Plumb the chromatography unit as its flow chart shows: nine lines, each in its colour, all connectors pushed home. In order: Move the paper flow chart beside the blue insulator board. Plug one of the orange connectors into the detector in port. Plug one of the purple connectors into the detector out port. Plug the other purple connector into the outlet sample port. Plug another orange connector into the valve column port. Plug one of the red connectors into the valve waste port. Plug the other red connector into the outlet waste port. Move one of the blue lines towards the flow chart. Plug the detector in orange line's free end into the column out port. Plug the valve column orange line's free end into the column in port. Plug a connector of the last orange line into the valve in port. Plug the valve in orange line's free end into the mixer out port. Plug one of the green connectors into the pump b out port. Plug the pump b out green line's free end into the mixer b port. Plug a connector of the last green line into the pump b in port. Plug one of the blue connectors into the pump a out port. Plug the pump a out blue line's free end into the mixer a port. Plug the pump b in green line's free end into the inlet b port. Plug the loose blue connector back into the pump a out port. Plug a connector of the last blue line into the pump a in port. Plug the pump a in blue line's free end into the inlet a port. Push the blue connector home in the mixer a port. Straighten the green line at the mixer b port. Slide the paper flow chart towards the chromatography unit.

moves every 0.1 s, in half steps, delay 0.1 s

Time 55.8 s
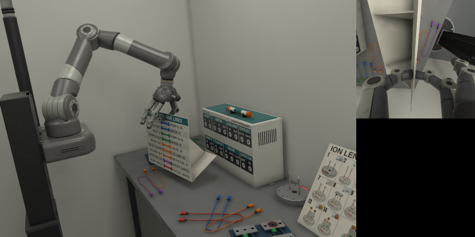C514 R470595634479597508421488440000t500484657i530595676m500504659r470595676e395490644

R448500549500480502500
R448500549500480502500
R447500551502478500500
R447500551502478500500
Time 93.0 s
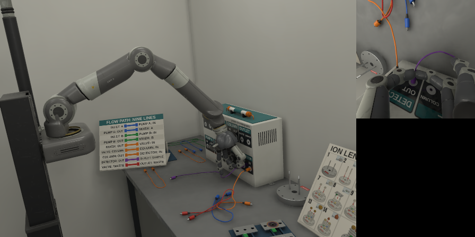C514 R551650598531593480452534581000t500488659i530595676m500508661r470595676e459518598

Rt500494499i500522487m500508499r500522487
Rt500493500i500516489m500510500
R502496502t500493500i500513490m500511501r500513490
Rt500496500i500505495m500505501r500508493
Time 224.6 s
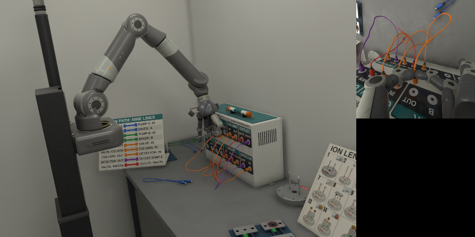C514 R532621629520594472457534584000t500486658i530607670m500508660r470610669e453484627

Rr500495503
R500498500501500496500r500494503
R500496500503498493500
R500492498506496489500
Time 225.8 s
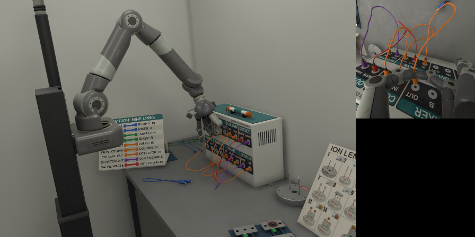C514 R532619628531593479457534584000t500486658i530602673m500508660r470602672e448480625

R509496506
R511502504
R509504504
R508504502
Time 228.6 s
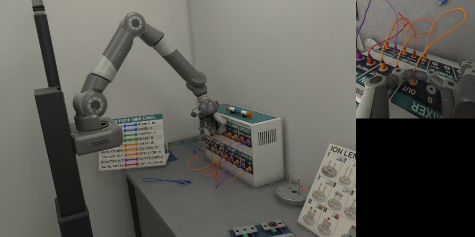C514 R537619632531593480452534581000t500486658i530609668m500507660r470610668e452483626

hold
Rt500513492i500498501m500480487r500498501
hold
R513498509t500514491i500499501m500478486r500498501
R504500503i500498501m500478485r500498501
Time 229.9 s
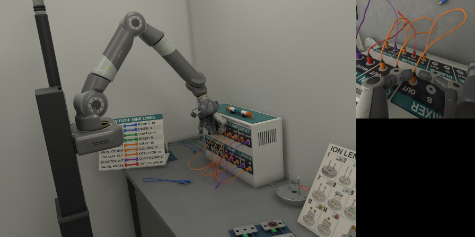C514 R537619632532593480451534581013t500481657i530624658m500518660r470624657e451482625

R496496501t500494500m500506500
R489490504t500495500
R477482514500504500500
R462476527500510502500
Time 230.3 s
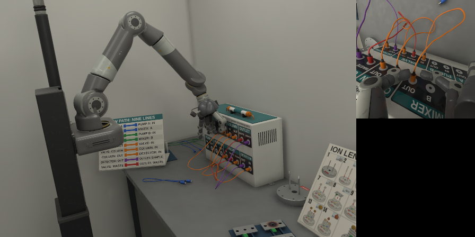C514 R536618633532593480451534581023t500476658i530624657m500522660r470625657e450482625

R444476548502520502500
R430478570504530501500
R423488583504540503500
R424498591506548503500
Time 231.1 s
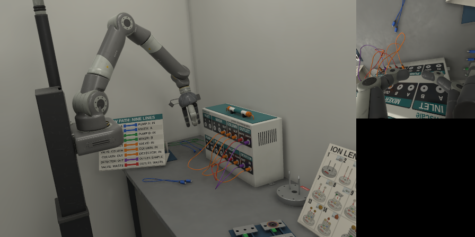C514 R508614664517595473501528596026t500474658i530624657m500524660r470625657e436482640

R455524606508566500500
R461526609509568498500
R467526610509572496500
R471528610509574494500
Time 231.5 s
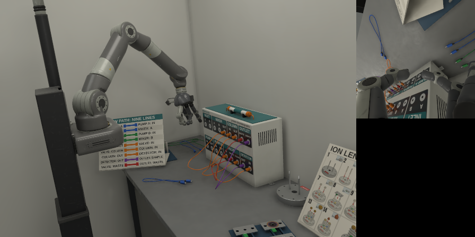C514 R497619688504596473549522585027t500474658i530624657m500524660r470625657e436492654

R477532612509574494500
R479536610508576491500
R479540608506578491500
R478542604504580489500
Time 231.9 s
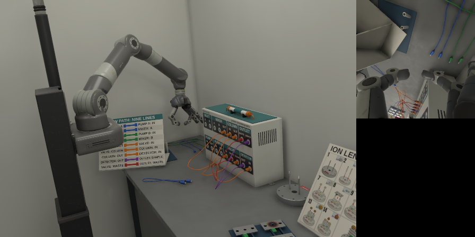C514 R491626713495597478589514544027t500474658i530624657m500524660r470625657e436508667

R474546593504582489500
R468550581502580488500
R463552566500580488500
R455554555500582490500
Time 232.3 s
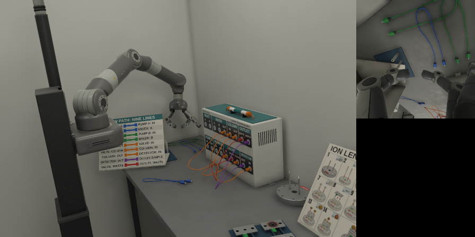C514 R484636734491598483598506484027t500474658i530624657m500524660r470625657e433526677

R453548546498578491500
R458538541496572491500e469550523
R469530537497558493500
R479522533499540496500
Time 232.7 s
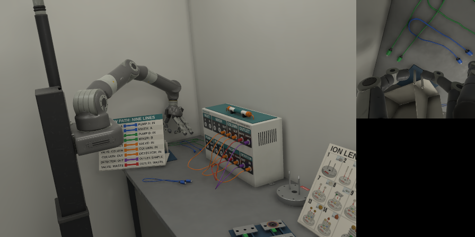C514 R474646745489598485572498431027t500474658i530624657m500524660r470625657e427539683

R486522522498522498500
R481530513500510500500
R481530504
R485520501
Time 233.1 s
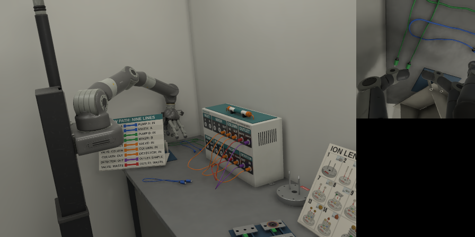C514 R470652751488598486556495417027t500474658i530624657m500524660r470625657e426547685

R494512499
hold
hold
hold
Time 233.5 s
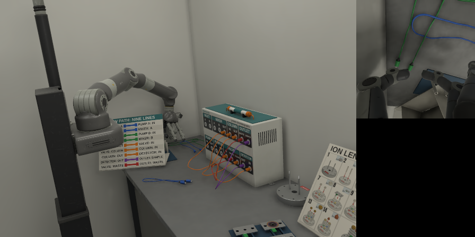C514 R468656751488598487556496417027t500474658i530624657m500524660r470625657e425548685

R500500498
R504508499
R508516500
R512532500
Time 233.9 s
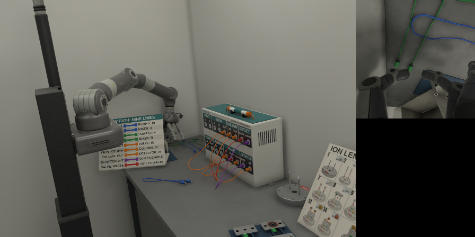C514 R468657751488598487556496417027t500474658i530624657m500524660r470625657e426548685

R513542505
R512544502
R508538502
R498526500
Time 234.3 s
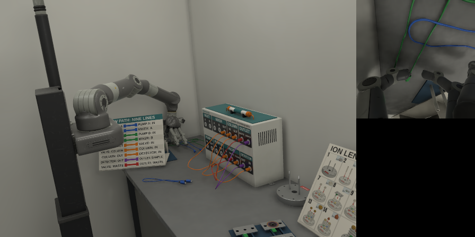C514 R471665751488598486556496417027t500474658i530624657m500524660r470625657e430557685

R492514498
R487506495
R483502495
R483502495
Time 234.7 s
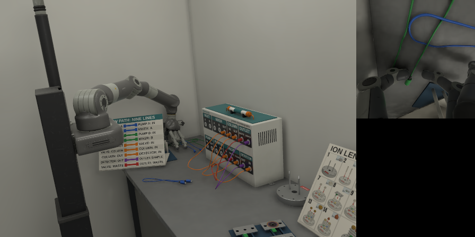C514 R469669751487598487556496417027t500474658i530624657m500524660r470625657e429559685

R487504495
R491504496
R496504499
hold
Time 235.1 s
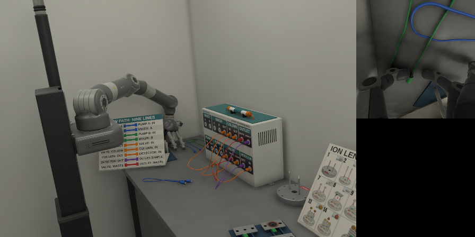C514 R466669750488598487556496417026t500474658i530624657m500524660r470625657e426556686

R500502500t500500501
Rt500505501m500496500
Rm500495500
Rm500495500
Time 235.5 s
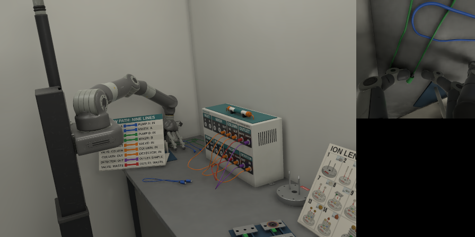C514 R466669750488598487556496417023t500476658i530624657m500522660r470625657e426556686

R500502498t500503500m500495500
Rt500503500m500495500
Rm500495500
Rt500503500m500495500
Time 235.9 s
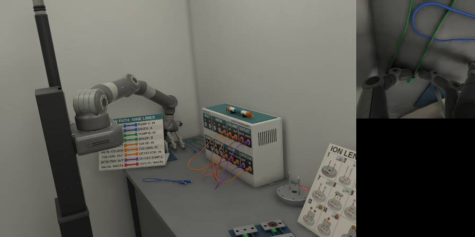C514 R466669750488598487556496417013t500480658i530624657m500516660r470625657e426556686

Rt500503500m500495500
Rt500504500m500495500
Rt500504500m500495500
Rt500504500m500495500
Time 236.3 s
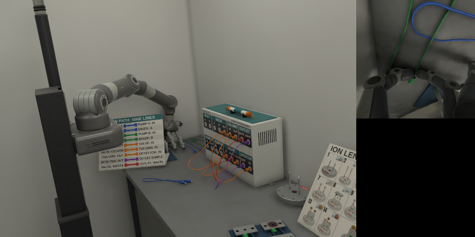C514 R466669750488598487556496417003t500484658i530624657m500510660r470625657e426556686

Rt500504500m500495500
R500502500500502500500t500499500m500498499
Rt500502499i500499501m500495497r500498502
Rt500503498i500495505m500494496r500495505
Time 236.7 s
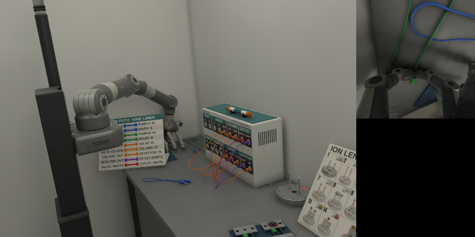C514 R466669750488598487555496417000t500485658i530624657m500508661r470625657e426556686

Ri500493505m500494497r500493506
Ri500493506r500493506
Ri500497502r500496503
Rr500496503
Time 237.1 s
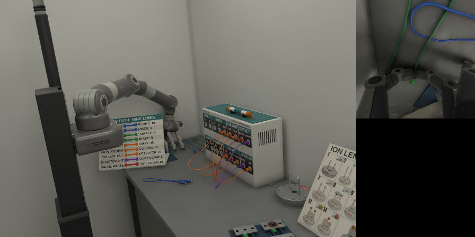C514 R466669750488598487555495417000t500485657i530618662m500508660r470618663e426556686

R498500502
R500496500502500500500r500497502
R500492500
R502482500504500499500i500501499r500498501
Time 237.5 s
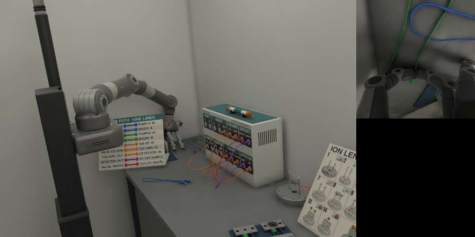C514 R466669750489598487555495417000t500485657i530616664m500507660r470614666e426556686

R506470501507498497500r500498501
R510456500509496496500i500502498r500497502
R513448498507494495500i500501499r500494504
R514438501507490493500i500501499r500493504
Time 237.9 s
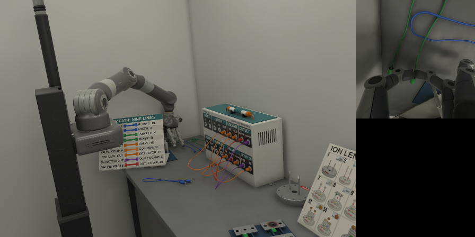C514 R468661750491599492557498418000t500485657i530612668m500507660r470611667e423547686

R518428501507486493500i500502499r500493504
R520416502505480495500
R524408501505474495500i500502498r500497502
R524398501505470497500
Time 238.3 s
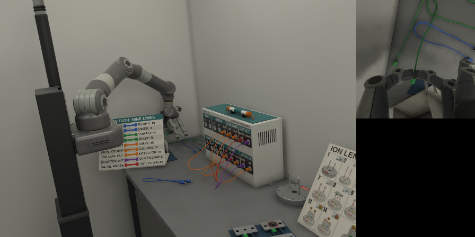C514 R472645751497600496567499426000t500485657i530612668m500507660r470604672e421533684

R525386499503468496500i500499500e498440477
R525380499503468496500i500497502r500502499
R523376496502468498500i500496502r500504498
R522374490502468498500i500497501r500505497
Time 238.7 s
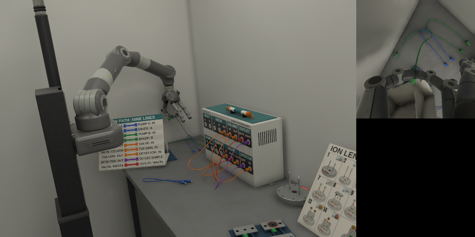C514 R478619751500600499583500445000t500485657i530610669m500507660r470603672e421519678

R518374481504468499500i500500499r500505497
R513372476504468499500i500503498r500505497
R513374474505468497500i500504498
R515378474505468497500r500503498
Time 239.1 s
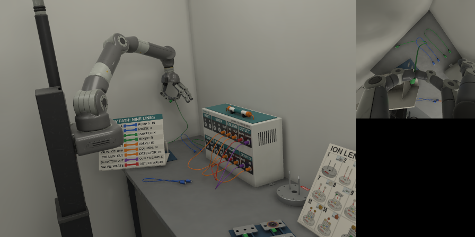C514 R481591747501600503594500467000t500485657i530609668m500507660r470610669e422503669

R515384476503468494500
R516392483503468494500
R514402490503470494500
R515414495503470494500
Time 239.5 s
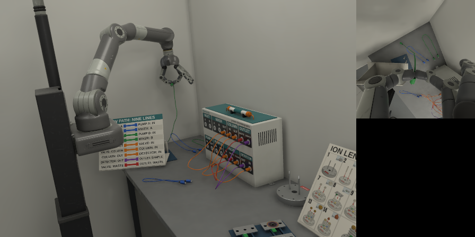C514 R485565742504600508600496491000t500485657i530611667m500507660r470612667e422492659

R515424497503468494500
R513434496503470494500
R509446498501474496500
R508456500501478496500
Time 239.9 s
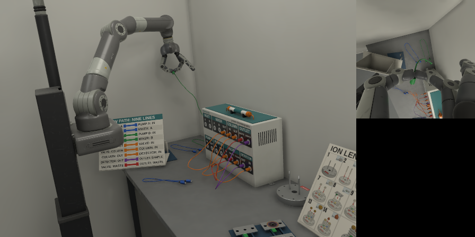C514 R488549741507599512599492515000t500485657i530611667m500507660r470612667e424488654

R508468502498482498500
R504478501498490500500
R502488498500494500500
R500494498i500499501r500498501
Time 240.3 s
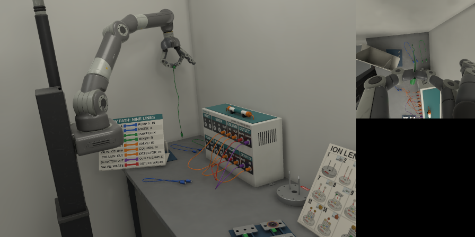C514 R489543742507599512596490526000t500485657i530611667m500507660r470612667e427489654

Ri500495503r500495503
Ri500494504r500494504
Ri500494503r500494504
Ri500495503r500495503
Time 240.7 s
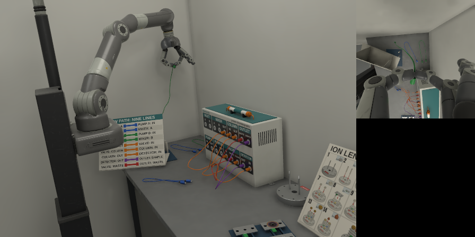C514 R489542742507599512596490527000t500485657i530607670m500507660r470607670e427489654

hold
hold
hold
hold
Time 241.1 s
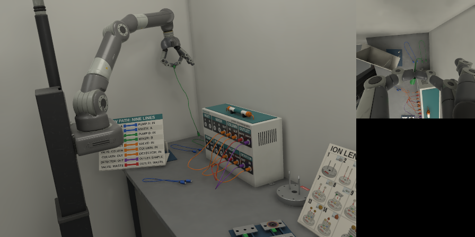C514 R489542742507599512596490527000t500485657i530603672m500507660r470603672e427489654

hold
hold
hold
hold
